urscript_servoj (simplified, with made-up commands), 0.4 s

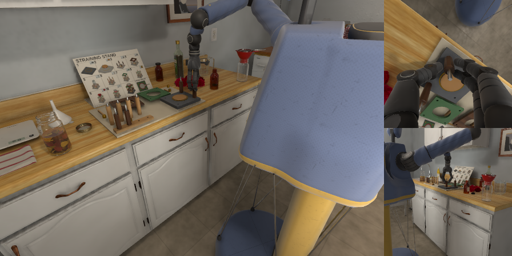R joints 127 42 -117 130 -71 20 67, 588 -195 1015, 0 2 -100, -29 96 2, 23, tips 0 -24 177, 15 22 178, -15 22 178. Torso joints 623. Base. Camera -36 776 1426, 48 -71 -52, -84 -54 -2
servoj([2.2222, 0.7393, -2.0477, 2.2645, -1.2411, 0.3446, 1.1770])
rq_move(216)
set_thumb([0.000, -0.024, 0.177])
set_index([0.015, 0.022, 0.178])
set_middle([-0.015, 0.022, 0.178])
set_torso([0.623])
set_base([0.000, 0.000, 0.0000])

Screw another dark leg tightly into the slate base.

servoj([2.2407, 0.7178, -2.0732, 2.2628, -1.2288, 0.3463, 0.3823])
rq_move(214)
set_base([0.000, 0.000, -0.0001])
